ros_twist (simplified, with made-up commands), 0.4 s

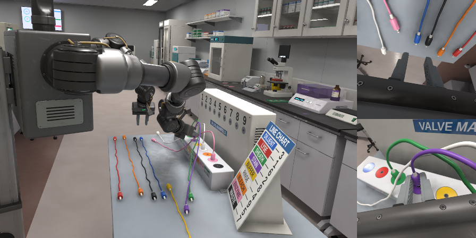R 687 63 108, 87 21 -45, 23 -97 0, 15. L 554 339 110, 15 42 -90, -94 35 0, 32. Base. Camera -117 -952 519, 55 79 -25, 83 -56 5

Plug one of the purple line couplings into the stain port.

right_twist: {linear: {x: -0.003, y: 0.001, z: -0.061}, angular: {x: -0.02, y: 0.09, z: 0.00}}
right_gripper: {position: 0.000}
left_twist: {linear: {x: 0.000, y: 0.000, z: 0.000}, angular: {x: 0.00, y: 0.00, z: 0.00}}
left_gripper: {position: 0.032}
cmd_vel: {linear: {x: 0.000, y: 0.000}, angular: {z: 0.000}}
